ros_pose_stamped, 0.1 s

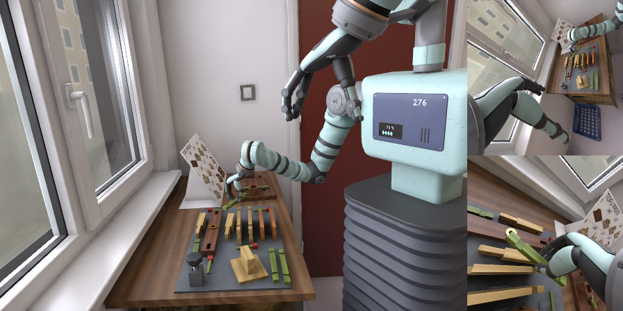R 368 -429 120, -4 9 -100, 45 -89 -10, 12, tips 13 30 104, 20 54 105, 3 56 106. L 479 139 494, 0 0 -100, -34 94 0, 81, tips 13 10 103, 18 -89 104, 3 -90 105. Base. Camera 772 461 557, -40 -88 -27, -90 43 -8
right_pose: {position: {x: 0.3683, y: -0.4294, z: 0.1199}, orientation: {x: -0.972, y: -0.231, z: 0.011, w: 0.046}}
right_gripper: {position: 0.0117}
right_thumb: {thumb_x: 0.0126, thumb_y: 0.0304, thumb_z: 0.1041}
right_index: {index_x: 0.0196, index_y: 0.0537, index_z: 0.1047}
right_middle: {middle_x: 0.0028, middle_y: 0.0557, middle_z: 0.1062}
left_pose: {position: {x: 0.4790, y: 0.1395, z: 0.4943}, orientation: {x: 0.173, y: -0.985, z: 0.000, w: 0.001}}
left_gripper: {position: 0.0806}
left_thumb: {thumb_x: 0.0127, thumb_y: 0.0103, thumb_z: 0.1033}
left_index: {index_x: 0.0178, index_y: -0.0890, index_z: 0.1043}
left_middle: {middle_x: 0.0034, middle_y: -0.0895, middle_z: 0.1052}
base: {forward: 0.0000, left: 0.0000, turn_left: 0.000}

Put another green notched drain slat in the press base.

right_pose: {position: {x: 0.3309, y: -0.4766, z: 0.1204}, orientation: {x: -0.987, y: -0.149, z: 0.011, w: 0.051}}
right_gripper: {position: 0.0000}
right_thumb: {thumb_x: 0.0137, thumb_y: 0.0421, thumb_z: 0.1000}
right_index: {index_x: 0.0183, index_y: 0.0470, index_z: 0.1027}
right_middle: {middle_x: 0.0031, middle_y: 0.0526, middle_z: 0.1054}
left_pose: {position: {x: 0.4791, y: 0.1394, z: 0.4942}, orientation: {x: 0.173, y: -0.985, z: -0.001, w: 0.001}}
